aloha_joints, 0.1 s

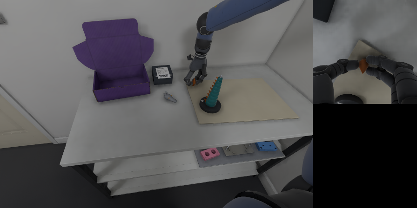R joints -54 143 29 100 -49 21 -145, 788 -399 25, 0 0 -100, 35 -93 0, 15, tips 0 -25 159, 15 12 160, -15 13 160. Torso joints 578. Base. Camera 135 -23 594, 67 -14 -73, -21 -98 0
[-0.940, 2.494, 0.498, 1.745, -0.853, 0.375, -2.539, 0.10, 0.000, -0.025, 0.159, 0.015, 0.012, 0.160, -0.015, 0.013, 0.160, 0.578, 0.000, 0.000, 0.000]

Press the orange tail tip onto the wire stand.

[-0.940, 2.494, 0.498, 1.745, -0.853, 0.374, -2.539, 0.00, 0.000, -0.019, 0.157, 0.015, 0.012, 0.159, -0.015, 0.012, 0.159, 0.578, 0.000, 0.000, 0.000]
